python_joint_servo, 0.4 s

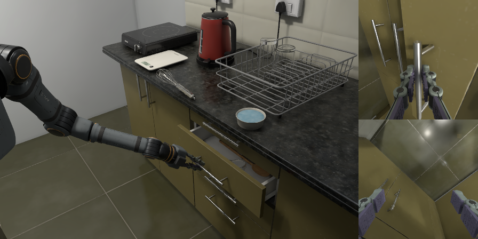R joints 51 0 56 0 -108 0, 641 -216 251, 0 0 -100, 0 100 0, 106. L joints -7 29 75 -12 -28 -26, 512 514 37, 66 42 -63, 45 45 77, 11. Torso joints 617. Camera 666 -417 837, -19 83 -53, 98 19 -7
right.servo_j([0.895, 0.002, 0.984, 0.002, -1.878, -0.001])
right.gripper.move(0.106)
left.servo_j([-0.122, 0.513, 1.313, -0.211, -0.497, -0.454])
left.gripper.move(0.011)
torso.move(0.617)

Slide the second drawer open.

right.servo_j([0.891, 0.001, 0.991, 0.002, -1.878, -0.001])
left.servo_j([-0.406, 0.438, 1.640, -0.429, -0.604, -0.267])
left.gripper.move(0.000)
